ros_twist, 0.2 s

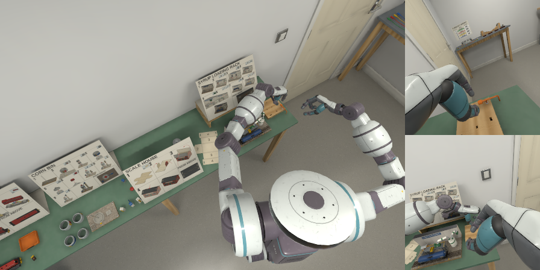R 620 -341 1129, 1 71 -71, 100 0 2, 9, tips 22 37 153, 23 79 155, 9 54 92. L 811 -281 955, -6 -21 -98, -48 86 -16, 14, tips 21 -34 153, 23 -82 155, 9 -55 93. Base. Camera -60 319 2392, 43 -2 -90, -12 -99 -4

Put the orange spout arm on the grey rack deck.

right_twist: {linear: {x: 0.000, y: 0.000, z: 0.000}, angular: {x: 0.00, y: 0.00, z: 0.00}}
right_gripper: {position: 0.009}
right_thumb: {thumb_x: 0.000, thumb_y: 0.000, thumb_z: 0.000}
right_index: {index_x: 0.000, index_y: 0.000, index_z: 0.000}
right_middle: {middle_x: 0.000, middle_y: 0.000, middle_z: 0.000}
left_twist: {linear: {x: 0.012, y: -0.053, z: -0.036}, angular: {x: 0.04, y: -0.03, z: -0.08}}
left_gripper: {position: 0.014}
left_thumb: {thumb_x: 0.000, thumb_y: 0.000, thumb_z: 0.000}
left_index: {index_x: 0.000, index_y: 0.000, index_z: 0.000}
left_middle: {middle_x: 0.000, middle_y: 0.000, middle_z: 0.000}
cmd_vel: {linear: {x: 0.000, y: 0.000}, angular: {z: 0.00}}
